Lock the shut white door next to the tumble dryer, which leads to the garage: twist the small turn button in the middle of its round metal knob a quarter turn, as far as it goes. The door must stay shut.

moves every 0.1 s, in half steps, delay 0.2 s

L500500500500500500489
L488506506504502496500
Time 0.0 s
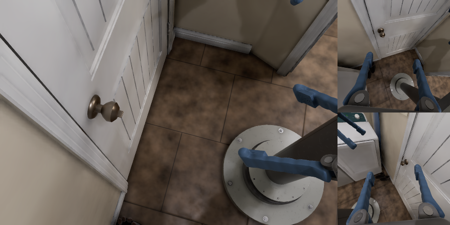C570 R544600351437550441424475560124e598625449 L540606284451573547568499573124e561608188

L470518517512506492479
L449534527522510486500
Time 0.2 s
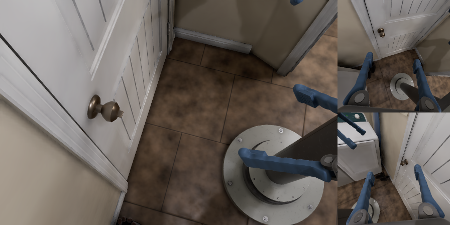C570 R544600351437550441424475560124e598625449 L539606285452573548569498573122e561608188

L429548535530512481479
L417556538538510479500
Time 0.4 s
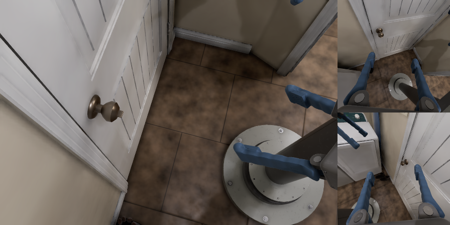C570 R544600351437550441424475560124e598625449 L535609287457572555571489570098e562613187

L413560538542508479489
L415562534544504483500e530620513
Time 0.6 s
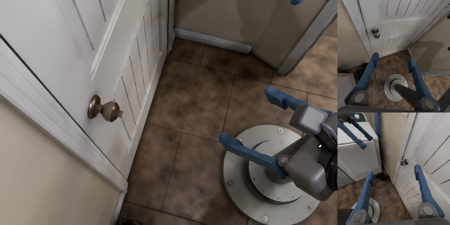C570 R544600351437550441424475560124e598625449 L529613290462569561572480567092e563622187

L419562532546502485490
L423562530546500487500
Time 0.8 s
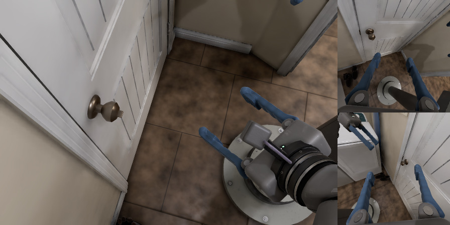C570 R544600351437550441424475560124e598625449 L522618293468563571572468562081e566632188

L427560528548496489489
L433560527548494491500
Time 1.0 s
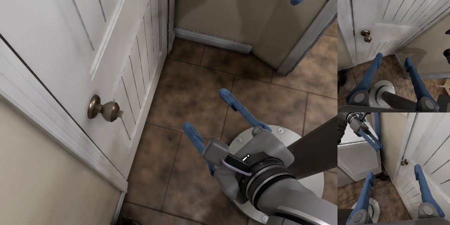C570 R544600351437550441424475560124e598625449 L513625296471551581570454554065e569642191

L439560525546490491490
L444560523546488491500
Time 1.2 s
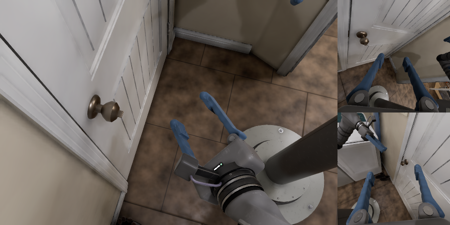C570 R544600351437550441424475560124e598625449 L509629298471543586568446550059e572653194

L448558523546484493489
L452560523544482493500
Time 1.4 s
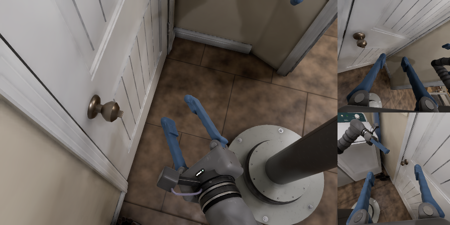C570 R544600351437550441424475560124e598625449 L504634300470531590565438544049e576662199

L456562521542480491490e564602583
L460562519542476491500e568594587
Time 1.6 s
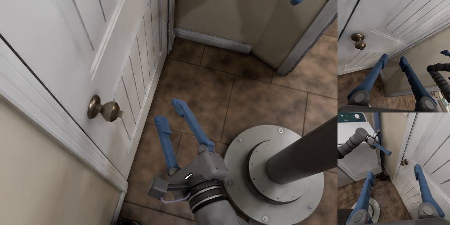C570 R544600351437550441424475560124e598625449 L499639302466520592562431538038e581671204

L462562517540474489500e572586591
L472550513530478491500e555552553
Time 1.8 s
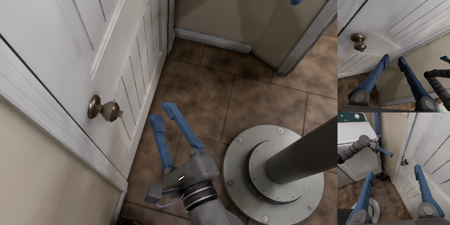C570 R544600351437550441424475560124e598625449 L495646304459507591557424531028e587679212

L484528508518486496500e524508494
Le499468440
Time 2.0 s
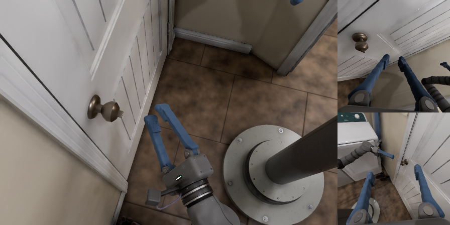C570 R544600351437550441424475560124e598625449 L493649305454501589553420528028e592685218

Le482446416
Le476436414
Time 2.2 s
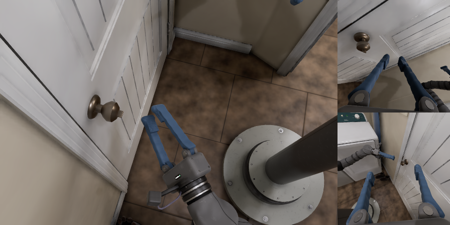C570 R544600351437550441424475560124e598625449 L492651306452498588552419527028e593684215

Le474432421
Le473430429
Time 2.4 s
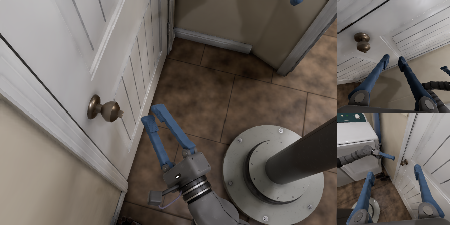C570 R544600351437550441424475560124e598625449 L492651306452498588552419527028e591679207

Le473430437
Le473432447
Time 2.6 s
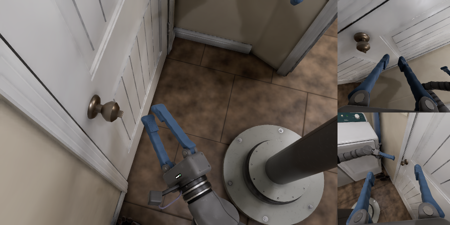C570 R544600351437550441424475560124e598625449 L492650306452498588552419527028e589673200

L494512500506494498496e485462470
L484530506516484494500e508514510
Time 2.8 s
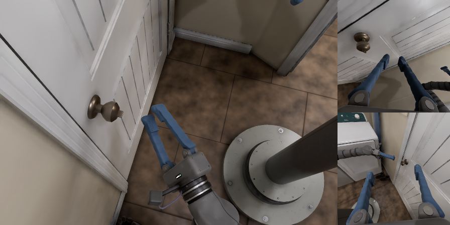C570 R544600351437550441424475560124e598625449 L492650306452498588552419527028e586667195

L474546513526476489500e527558543
L472554515530470485500e535574559
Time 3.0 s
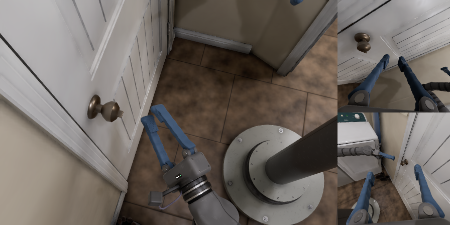C570 R544600351437550441424475560124e598625449 L491653306447495585549417525028e586665194

L470552513532466485500e529560553
L472548511530464485500e513538540
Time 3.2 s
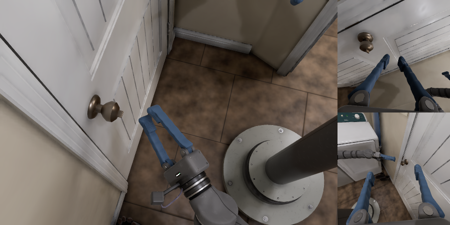C570 R544600351437550441424475560124e598625449 L489657307442490581545414522024e589672200

L470546509528462483500e495520530
L472540509526462483500e489518532
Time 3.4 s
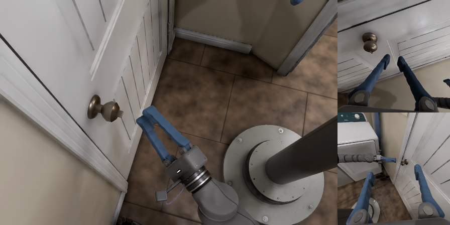C570 R544600351437550441424475560124e598625449 L486661308433486573539410518024e591676204

L472538507524462482500e491522542
L472538507522462480500
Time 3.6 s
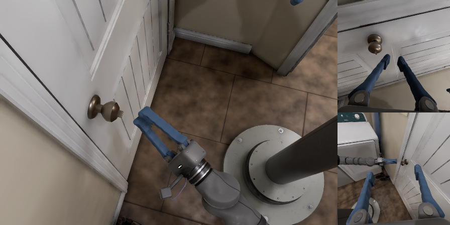C570 R544600351437550441424475560124e598625449 L483665309423484562531406514024e590678207

L472538509521462476500
L476538508519464474500
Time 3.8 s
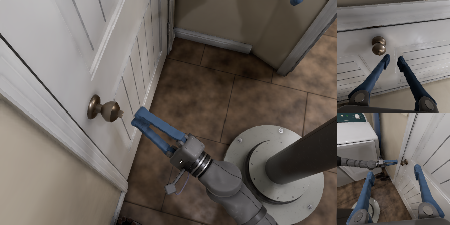C570 R544600351437550441424475560124e598625449 L481668310417484554526404511024e590681211

L480538508517466474500
L484536510513472474500
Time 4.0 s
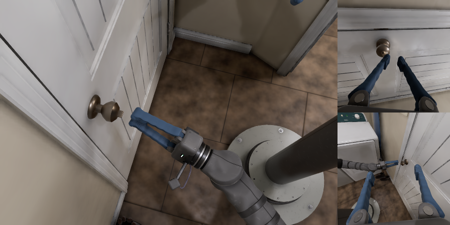C570 R544600351437550441424475560124e598625449 L479671310411487544517402507024e590684217

L490532510512476478500
L494524510510482482500
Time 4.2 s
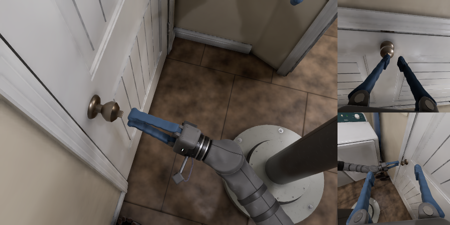C570 R544600351437550441424475560124e598625449 L477675311406494533507400503024e590687224

L498516506506488488500
L498508504
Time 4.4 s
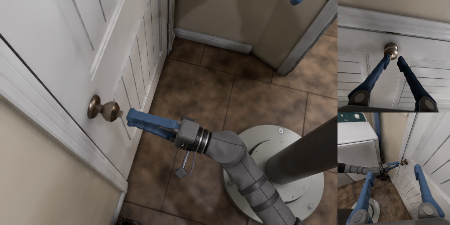C570 R544600351437550441424475560124e598625449 L477676312404497529503400501024e591689228

hold
L500500500500500498500
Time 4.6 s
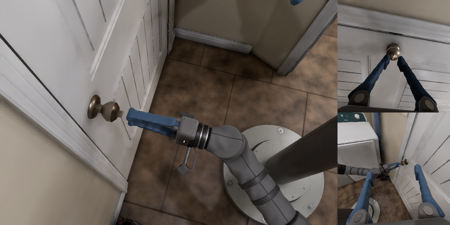C570 R544600351437550441424475560124e598625449 L477677312404499527501400500024e591690231

hold
hold
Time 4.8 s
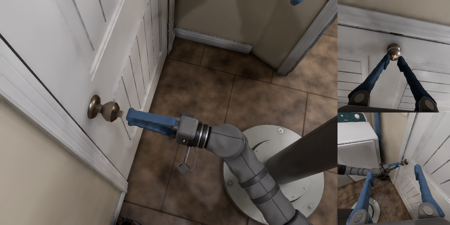C570 R544600351437550441424475560124e598625449 L477678313404500527500400500024e591690231

hold
L490500504
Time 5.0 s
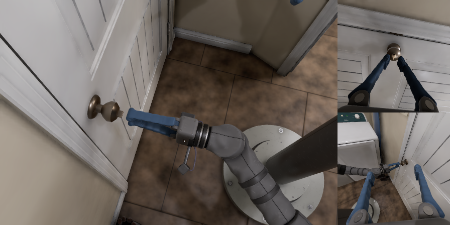C570 R544600351437550441424475560124e598625449 L477677312404500527500400500024e591690230

L478498506
L472498509
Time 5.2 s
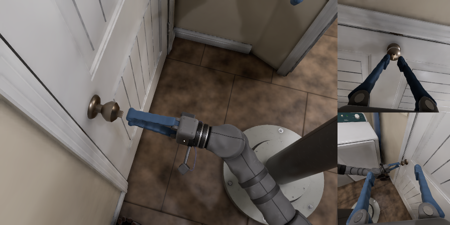C570 R544600351437550441424475560124e598625449 L476677313404500527500400500024e591690231

L472500507
L478500504
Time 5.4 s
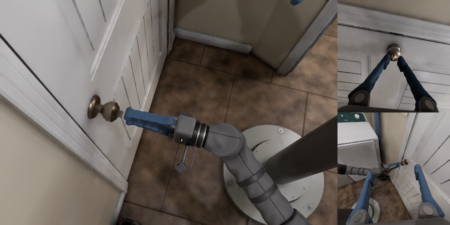C570 R544600351437550441424475560124e598625449 L474677313404500527500400500024e589689232

L482500504
hold
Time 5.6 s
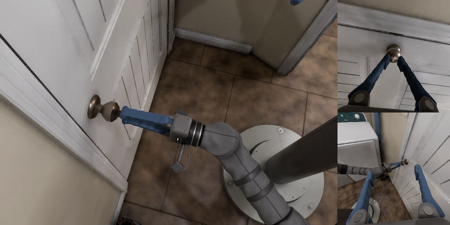C570 R544600351437550441424475560124e598625449 L472677314404500527500400500024e588689233

L494500502
hold
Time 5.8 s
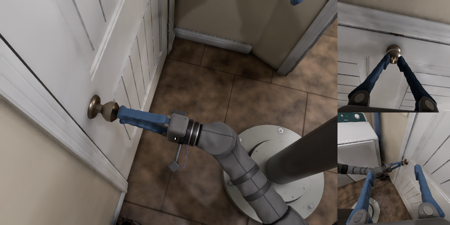C570 R544600351437550441424475560124e598625449 L471677314404500527500400500024e587689233

hold
hold
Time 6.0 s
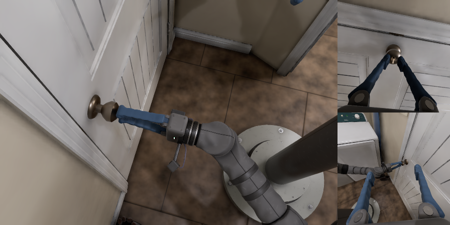C570 R544600351437550441424475560124e598625449 L470677314404500527500400500024e587689234

L500500500500500500476
hold
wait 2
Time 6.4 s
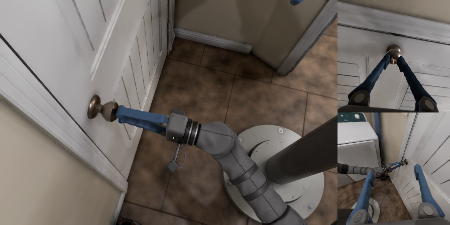C570 R544600351437550441424475560124e598625449 L470677314404500527500400500023e587689234

hold
hold
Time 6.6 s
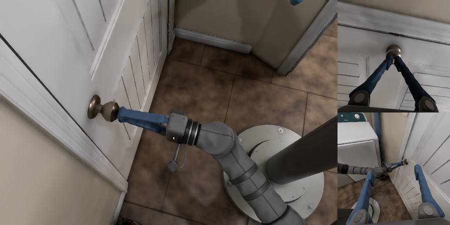C570 R544600351437550441424475560124e598625449 L470677314404500527500400500004e587689234

L500498500490500504500
L500498500470500509500
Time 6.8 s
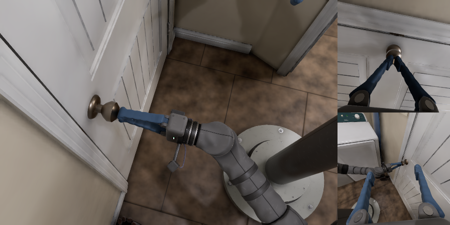C570 R544600351437550441424475560124e598625449 L470677314404500527500400500004e587689234

L500498500440500517500
L500498500413500526500e451462459
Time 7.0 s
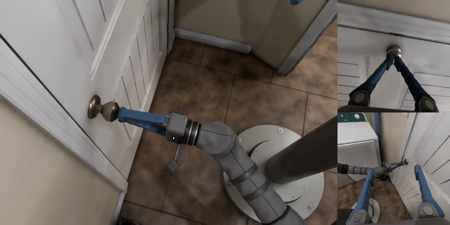C570 R544600351437550441424475560124e598625449 L470677314404500527501400506004e586688233

L500498500393500532500e441452455
L498498500383500534500
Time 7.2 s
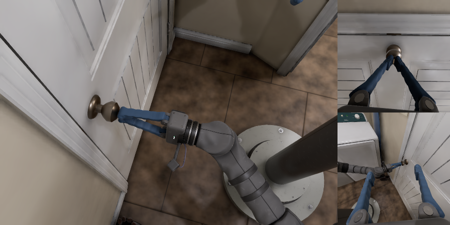C570 R544600351437550441424475560124e598625449 L470677314404500526508405529004e582685230

L498498500379502535500
L498498500381502534500
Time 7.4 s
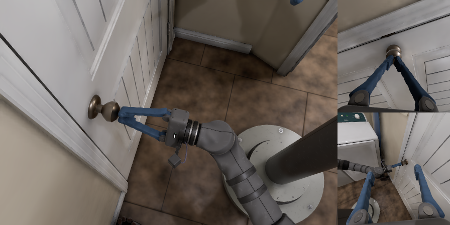C570 R544600351437550441424475560124e598625449 L470677314403500526516421559004e577681226

L498500500391502530500
L498500500407500526500
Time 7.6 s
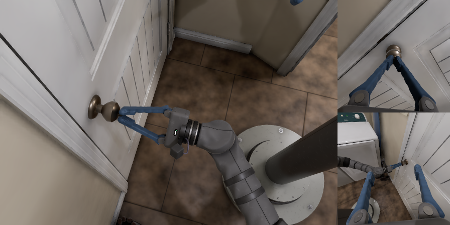C570 R544600351437550441424475560124e598625449 L470677314404500526523449583004e573677223

L498500500426500520500
L498500500448500513500
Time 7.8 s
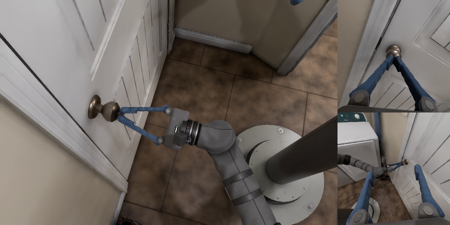C570 R544600351437550441424475560124e598625449 L470677314404500526526478594004e569673222

L498500500468500509500
hold
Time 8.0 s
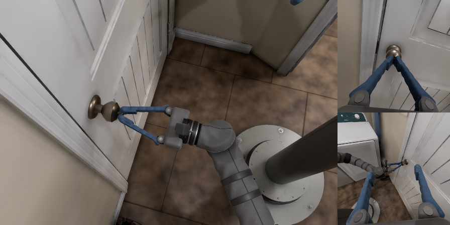C570 R544600351437550441424475560124e598625449 L470677314404500526526497596004e567671221

hold
hold
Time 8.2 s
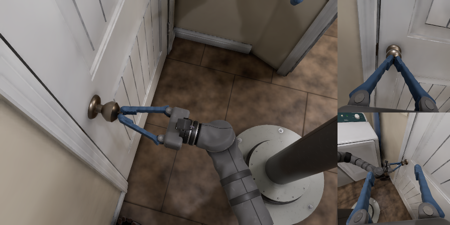C570 R544600351437550441424475560124e598625449 L470677314404500526526502596004e566670221

L500500498498500500524
hold
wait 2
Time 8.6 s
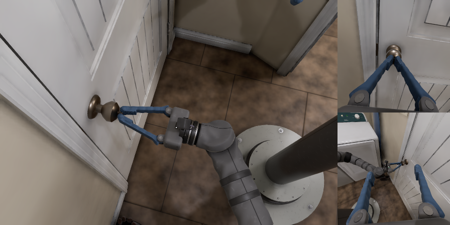C570 R544600351437550441424475560124e598625449 L470677314404500527527503596004e566670221

hold
hold
hold
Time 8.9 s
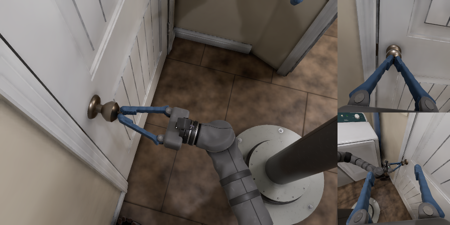C570 R544600351437550441424475560124e598625449 L470677314404500526526503596012e566670221

hold
L502500500500500500520
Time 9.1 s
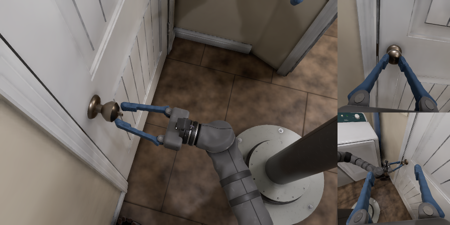C570 R544600351437550441424475560124e598625449 L470677314404500526526503596030e566670221

L518500496e504496488
L538500489500500500540
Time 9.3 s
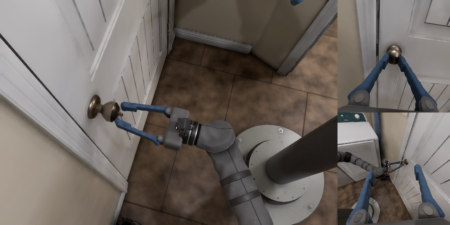C570 R544600351437550441424475560124e598625449 L470677314404500526526504596035e566670221

L564500483500500500540
L582500478500500500540
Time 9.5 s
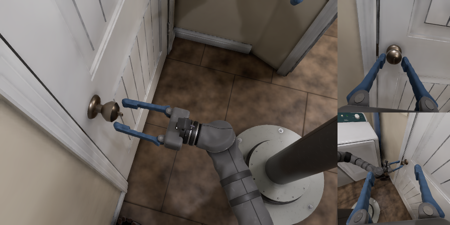C570 R544600351437550441424475560124e598625449 L473677313404500526526504596066e567670219

L589500474500500500534
L587500474
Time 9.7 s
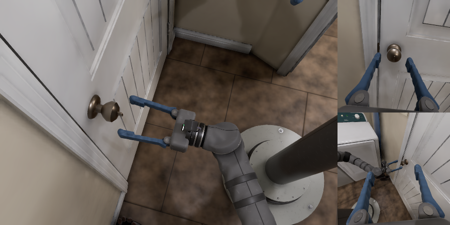C570 R544600351437550441424475560124e598625449 L478677312404500527526504596096e570671216

L572500479
L552500487
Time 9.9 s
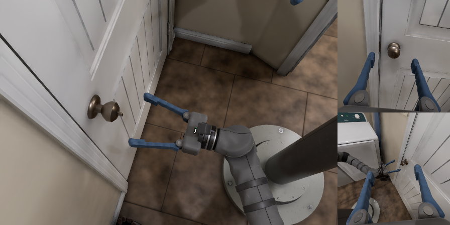C570 R544600351437550441424475560124e598625449 L487677309404500527527504596124e574672212

L530500491
hold
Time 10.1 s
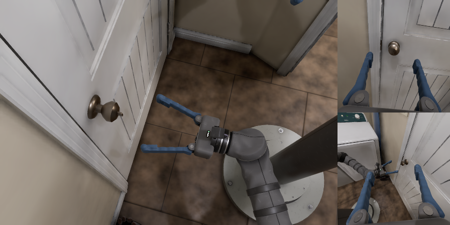C570 R544600351437550441424475560124e598625449 L492677308404500527527504596124e577673210

hold
hold
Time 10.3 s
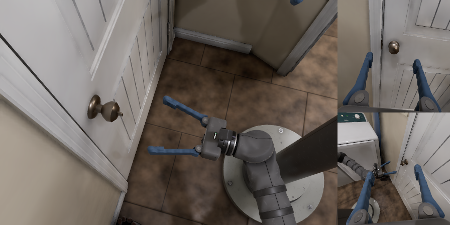C570 R544600351437550441424475560124e598625449 L494677308404500527527504596124e578673209

hold
hold
